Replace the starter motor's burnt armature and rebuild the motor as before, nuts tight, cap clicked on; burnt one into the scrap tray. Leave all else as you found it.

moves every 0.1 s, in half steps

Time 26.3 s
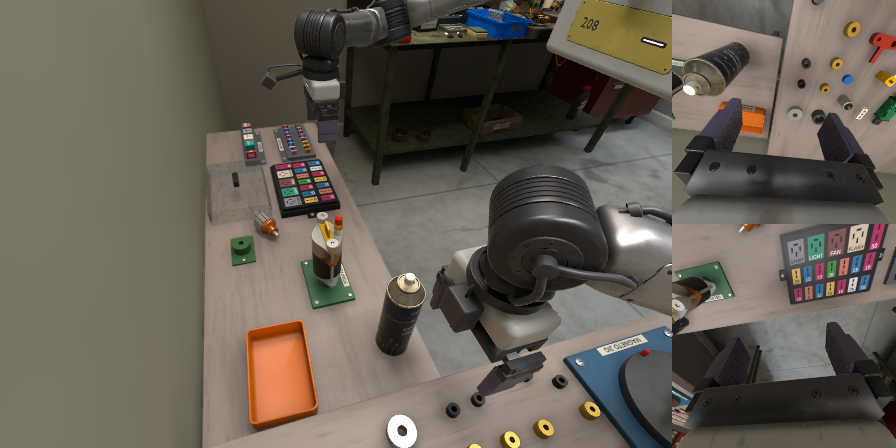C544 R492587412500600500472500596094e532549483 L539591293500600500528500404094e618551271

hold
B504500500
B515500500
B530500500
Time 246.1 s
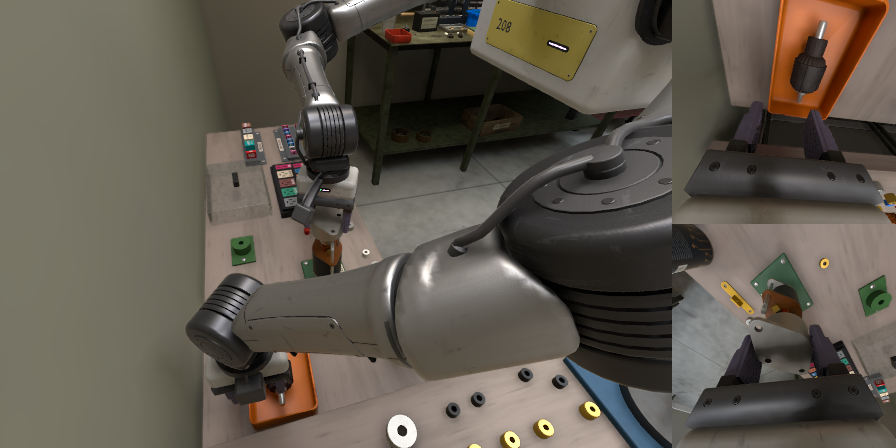C544 R497606357500600500401500515059e486548437 L474627293500600500597500524051e537532275

R500508500
R500510500
R500510500e499498498
R500510500
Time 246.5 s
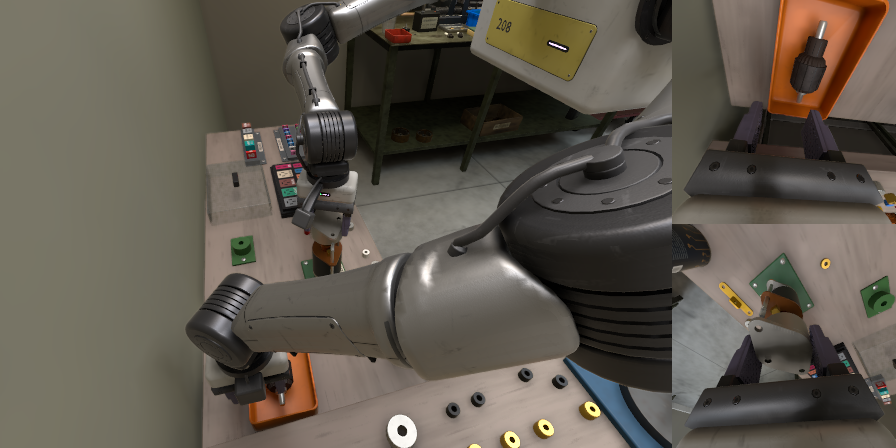C544 R497608357500600500401500515059e486548437 L474627293500600500597500524051e537532275

R500510500
R500510500
R500510500
R500510500
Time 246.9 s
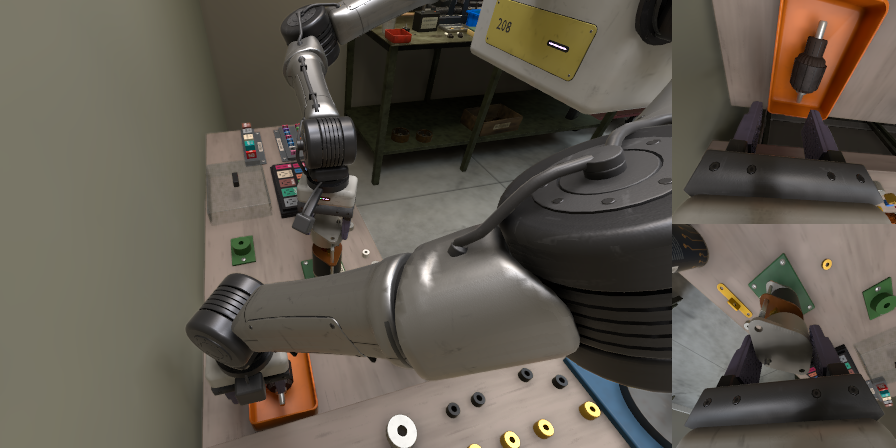C544 R497610357500600500401500515059e486549437 L474627293500600500597500524051e537532275

R500510500
R499510498
R499508498
R500504500
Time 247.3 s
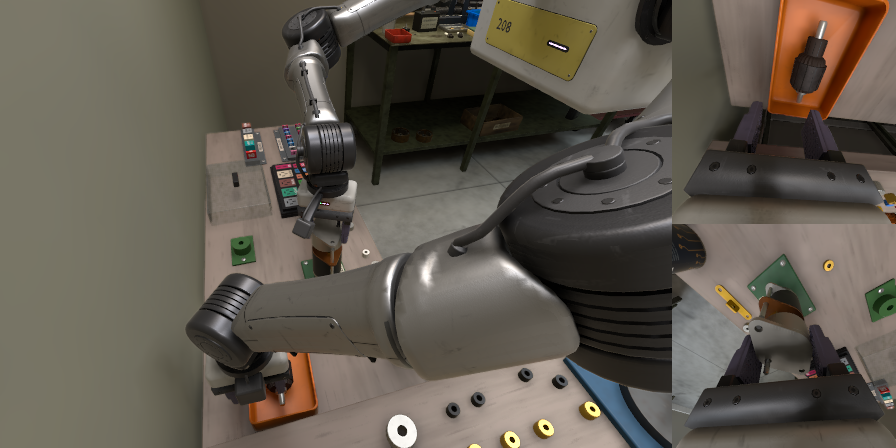C544 R497613357500600500401500515059e487550437 L474627293500600500597500524051e537532275

R501502502
hold
R499500498
R499500498
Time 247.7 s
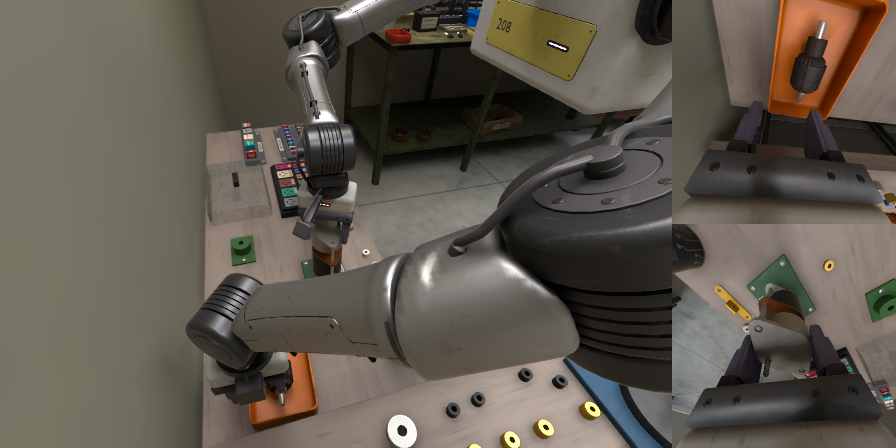C544 R497613357500600500401500515059e487551437 L474627293500600500597500524051e537532275

R502500499
R501502502
R499502502
R498504501
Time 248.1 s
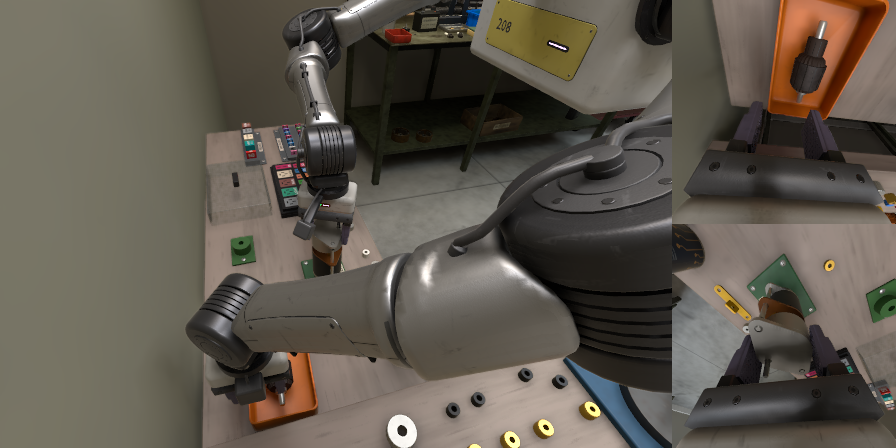C544 R497614357500600500401500515059e487551437 L474627293500600500597500524051e537532275

R500506500
R500508500
R500508500
hold
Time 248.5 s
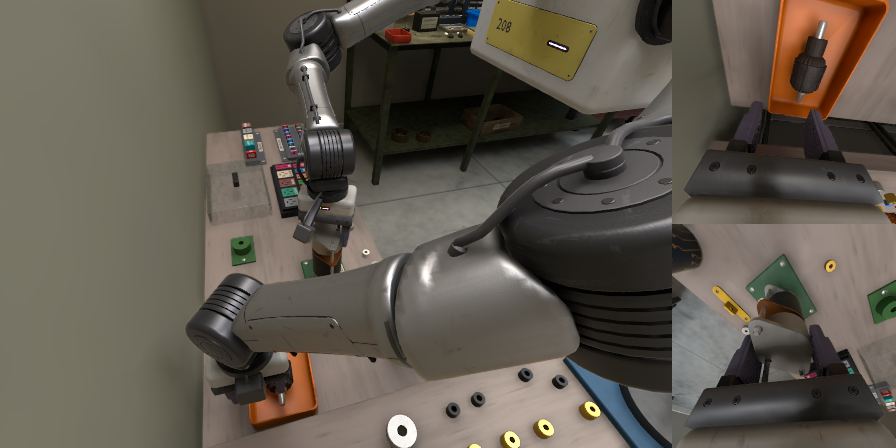C544 R497615357500600500401500515059e488552437 L474627293500600500597500524051e537532275

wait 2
R500500500
R500504500
R500506500
R500506500
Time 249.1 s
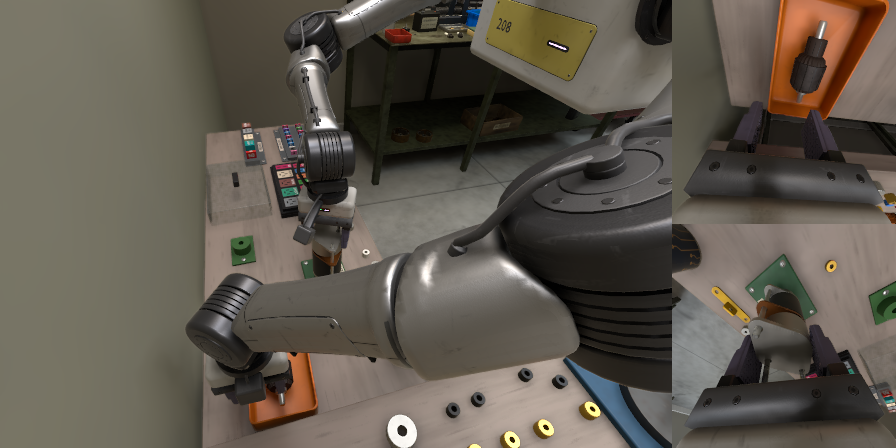C544 R497616357500600500401500515059e488552436 L474627293500600500597500524051e537532275

R500506500
R501506502500498500500
hold
R502504501500502500500
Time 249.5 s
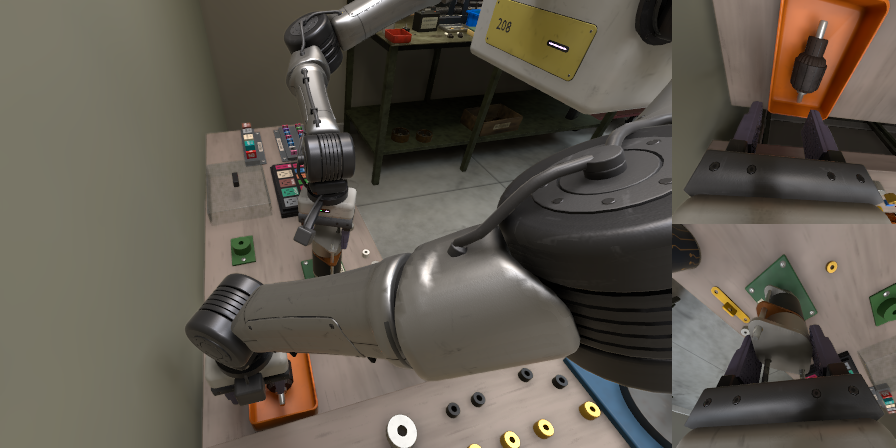C544 R497617357500600500401500515059e488552437 L474627293500600500597500524051e537532275

R502504499
R499504498
R499506498
R498506501500498500500
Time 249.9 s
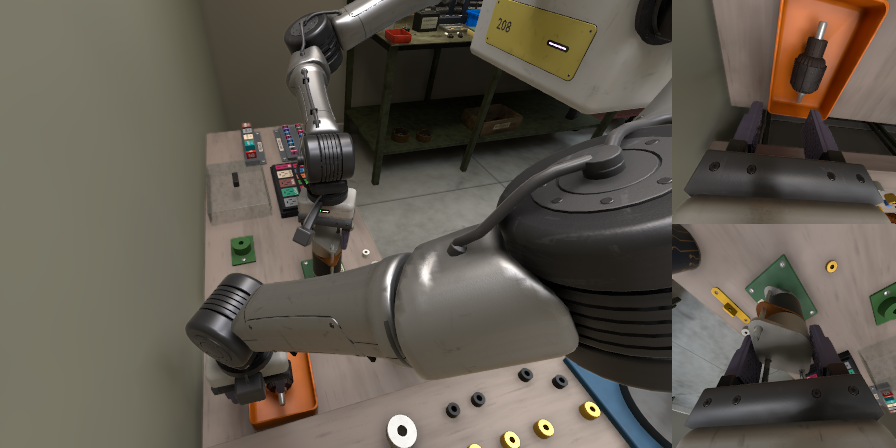C544 R497617357500600500401500515059e488553436 L474627293500600500597500524051e537532276

R499508502
R501508504500502500500
R501510504
R502510501
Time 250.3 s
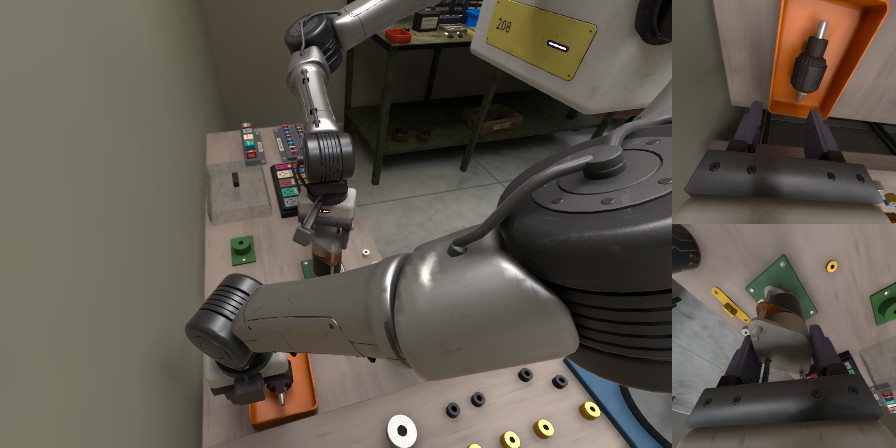C544 R497617357500600500401500516059e488553436 L474627293500600500597500524051e537532276

R502512499500500500500
R499512498500498500500
R499514498
R500518500
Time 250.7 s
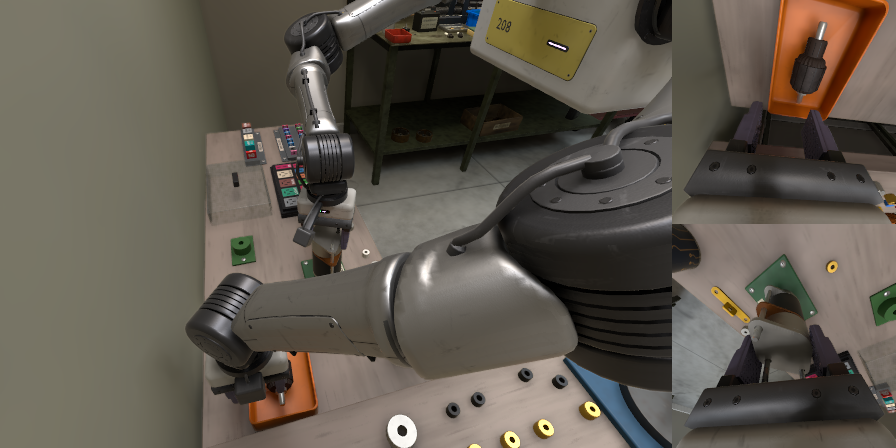C544 R497617357500600500401500515059e488553436 L474627293500600500597500524051e537532276

R501520502
R501524502
R501526502500502500500
R501528502
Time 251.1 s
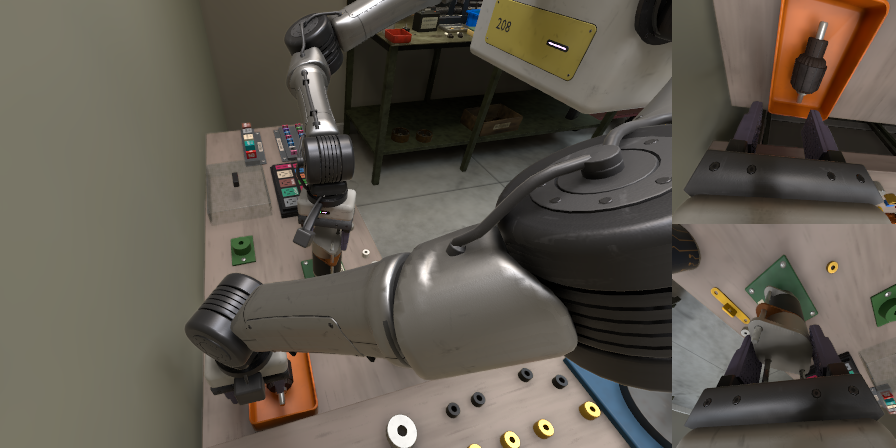C544 R497617357500600500401500515059e488553436 L474627293500600500597500524051e537532276

R501530502
R501534502
R502500499500500500500
hold
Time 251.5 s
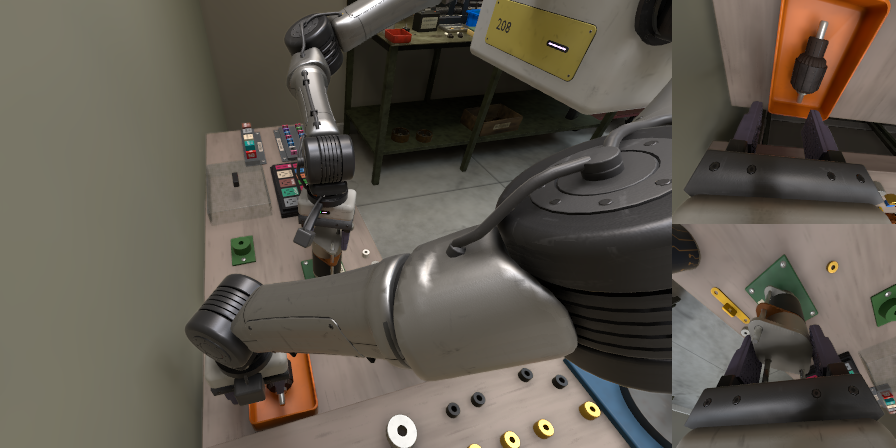C544 R498617357500600500401500515059e488553436 L474627293500600500597500524051e537532276

R500500500
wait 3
R500500500500500500510
R498500501500500500509
hold
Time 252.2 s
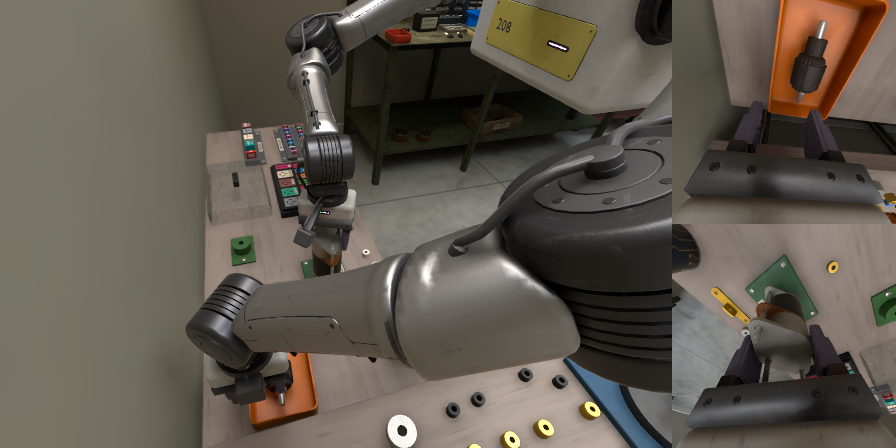C544 R498617357500600500401500515059e488553436 L474627293500600500597500524051e537532275

hold
hold
hold
hold
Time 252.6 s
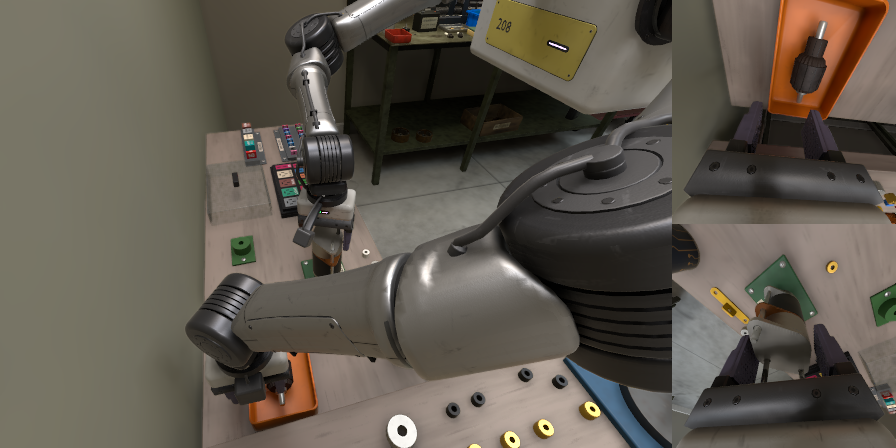C544 R497617357500600500401500515068e488553436 L474627293500600500597500524051e537532275

R502486501
R501462502500498500500
R508438508500488500500
R524420520500476500500
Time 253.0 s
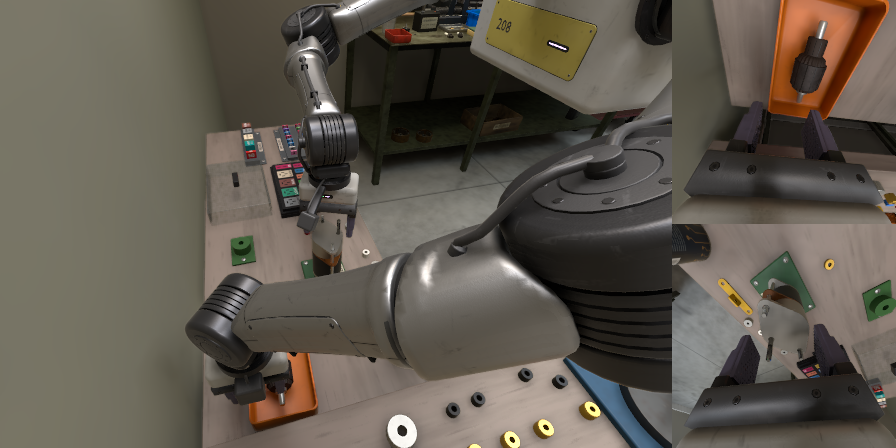C544 R499607358500600500400500509068e486550438 L474627293500600500597500524051e537532275

R546432539500470500500
R566458556500470500462e487478537
R576496564500470500500e496498538
R576528564502468499500e503514534
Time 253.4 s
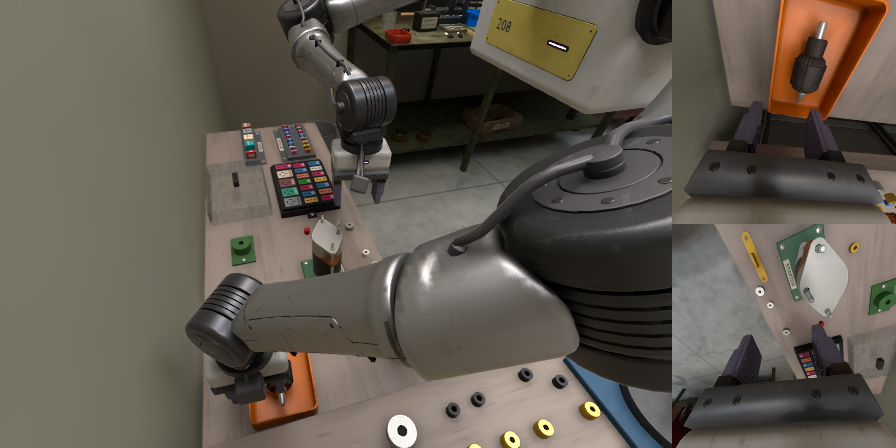C544 R513601370499600499401499486059e484545445 L474627293500600500597500524051e537532275

R560560550502468499500
R535588530500468500500
R518602514499470498500
R507606504502472499500
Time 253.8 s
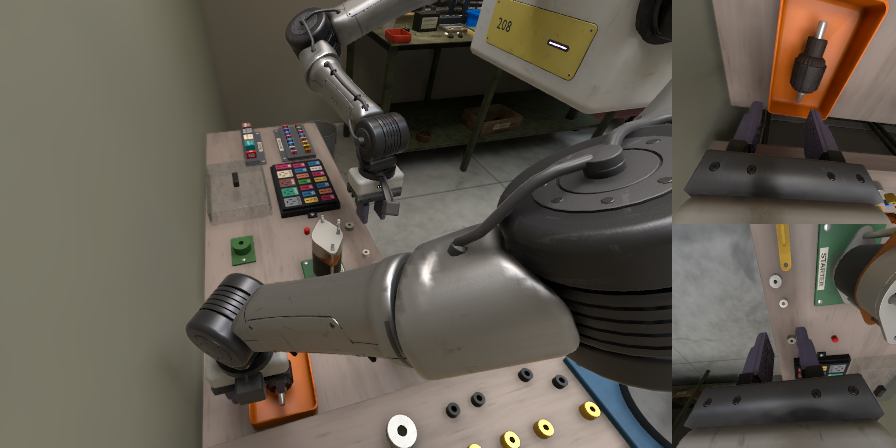C544 R520620376500600500407500463030e487553449 L474627293500600500597500524051e537532276

R502606499500474500500
R500606500500476500500
R499590502500478500500e518530484
R500566500500484500500
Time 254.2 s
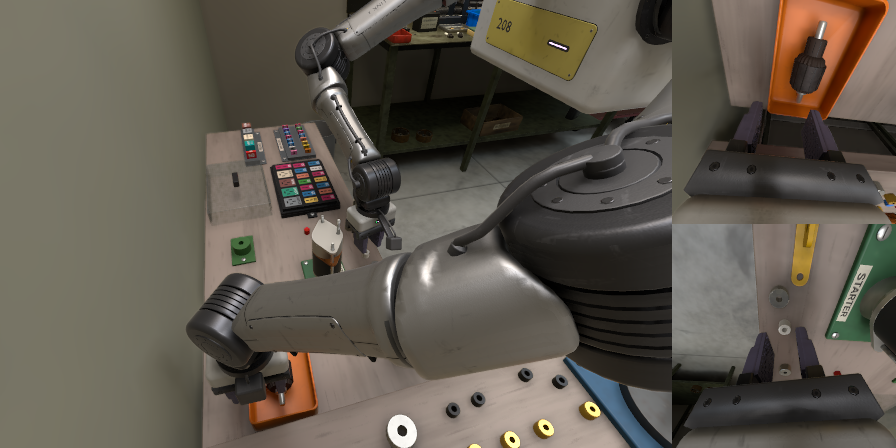C544 R520642376500600500415500447030e492562446 L474627293500600500597500524051e537532276

R498536499498492501500
R500514500498496501500
hold
hold
hold
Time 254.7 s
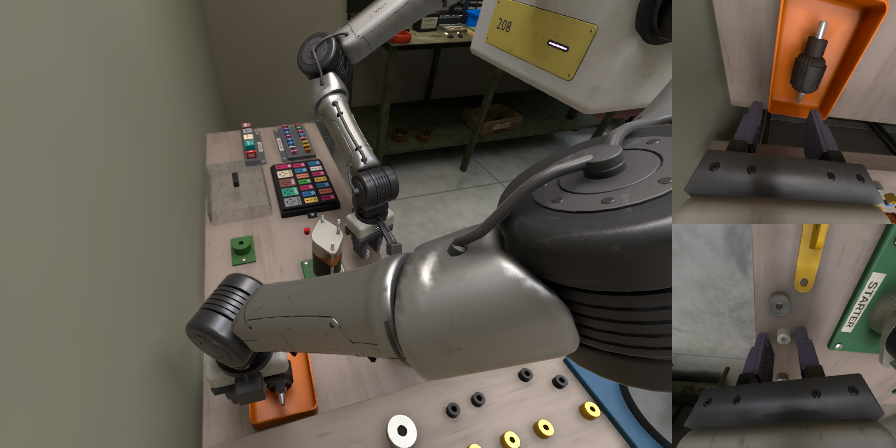C544 R520645376500600499417500444030e493564445 L474627293500600500597500524051e537532276

hold
R500508500502500499496
R499516498
R501520498
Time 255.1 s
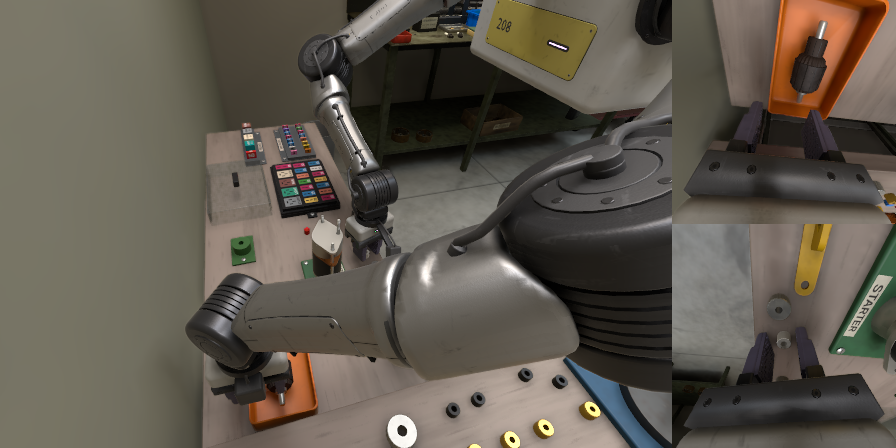C544 R520647376500600500417500444030e494564445 L474627293500600500597500524051e537532276

R500516500
R500510500
hold
R500500500
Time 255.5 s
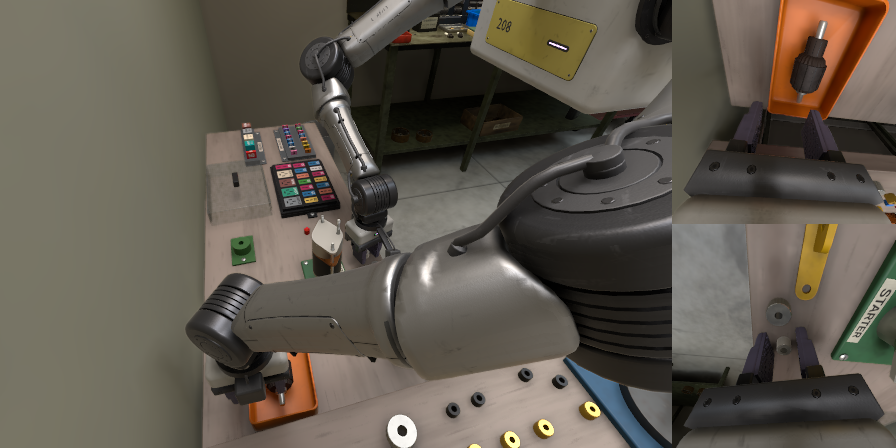C544 R520649376500600500417500444030e495566444 L474627293500600500597500524051e537532276

hold
hold
R498500501500500500474
hold
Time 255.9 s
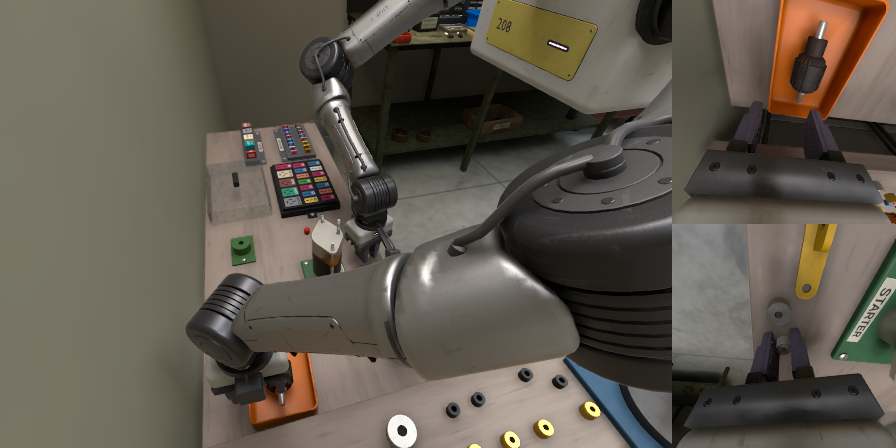C544 R520649376500600500417500444017e495566444 L474627293500600500597500524051e537532276

R500500500
hold
R502496499
R500474500500494500500
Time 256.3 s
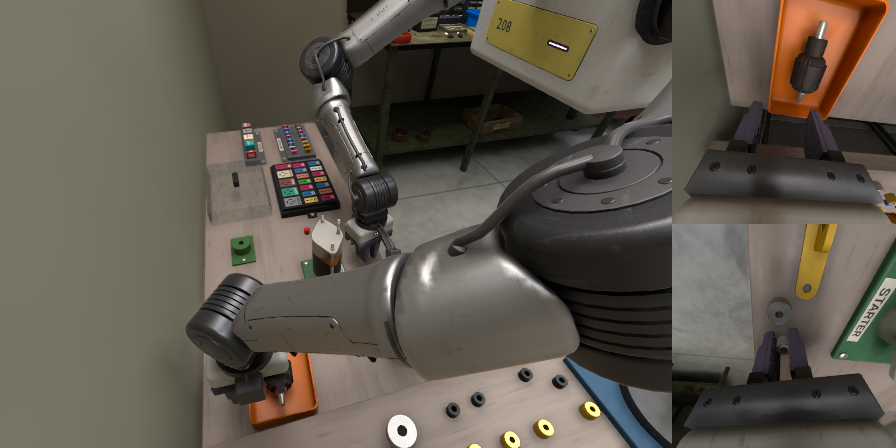C544 R520648376500600500417500444014e495566444 L474627293500600500597500524051e537532276

R498448501500488500500
R498420501500480500500
R499402498500472500500e462436498
R496392495500468500500e461426494
